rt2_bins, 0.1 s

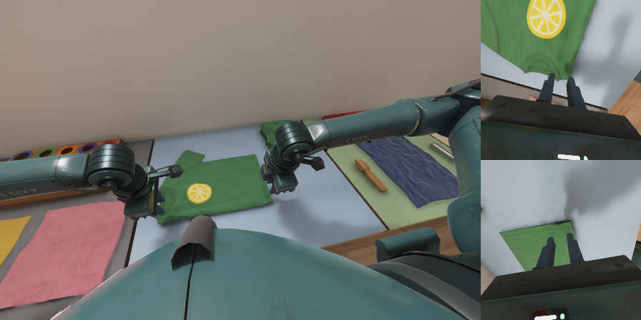R 350 -167 89, 15 0 -99, -99 1 -15, 24. L 354 161 89, 15 0 -99, -99 -1 -15, 24. Base. Head -12 48. Camera 106 -17 506, 65 -14 -74, -21 -98 0

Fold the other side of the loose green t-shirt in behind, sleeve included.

0 128 128 128 128 128 128 199 128 128 128 128 128 128 198 128 128 128 128 128
